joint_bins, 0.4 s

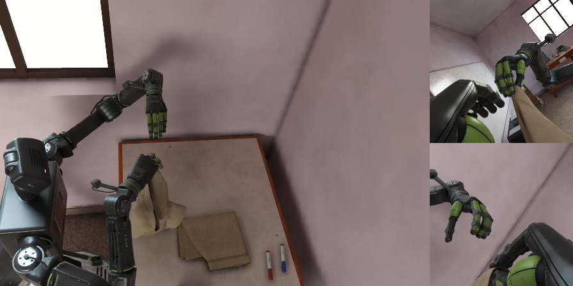R joints 94 32 -44 113 70 -56 33, 439 28 597, 43 63 -64, 37 53 77, 0, tips 17 39 125, 22 51 126, 8 50 126, -12 47 122, -28 49 110. L joints 96 43 -41 71 138 -87 -35, 450 169 591, 0 -65 -76, -1 76 -65, 68, tips 15 -5 124, 21 -88 125, 4 -88 125, -13 -88 122, -27 -87 110. Torso joints 463. Base. Camera 399 -751 1673, 20 61 -77, 98 -16 13

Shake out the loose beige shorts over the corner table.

128 128 128 128 128 128 128 0 128 128 128 128 128 128 128 128 128 128 128 128 128 128 128 128 128 128 128 128 128 128 183 128 128 128 128 128 128 128 128 128 128 128 128 128 128 128 128 128 128 128
